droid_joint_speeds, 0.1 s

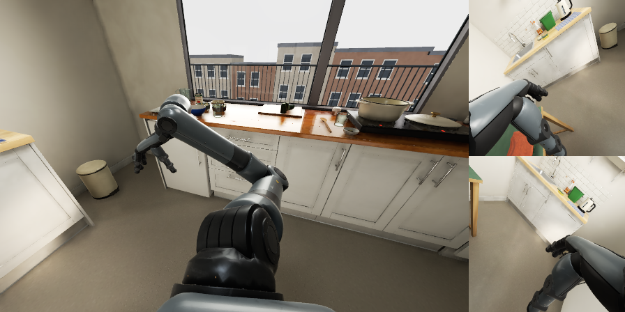R joints -31 60 63 133 84 -92 10, 350 -495 236, 0 0 -100, 100 0 0, 96, tips 17 -13 122, 29 106 123, 6 107 125, -18 107 121. L joints 107 47 -64 95 -101 94 -109, 496 -48 328, 0 0 -100, -100 0 0, 96, tips 17 13 122, 29 -106 123, 6 -107 125, -18 -107 121. Torso joints 529. Base. Head -86 32. Camera 56 -90 546, 6 -85 -52, -100 -7 0

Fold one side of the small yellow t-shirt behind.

[0.00, -0.02, 0.02, 0.00, 0.01, -0.01, -0.01, 0.00, 0.000, 0.000, 0.000, 0.000, 0.000, 0.000, 0.000, 0.000, 0.000, 0.000, 0.000, 0.000, 0.01, 0.00, 0.00, 0.01, 0.00, 0.01, 0.01, 0.00, 0.000, 0.000, 0.000, 0.000, 0.000, 0.000, 0.000, 0.000, 0.000, 0.000, 0.000, 0.000, 0.000, 0.282, 0.000, 0.00, 0.00, 0.00]
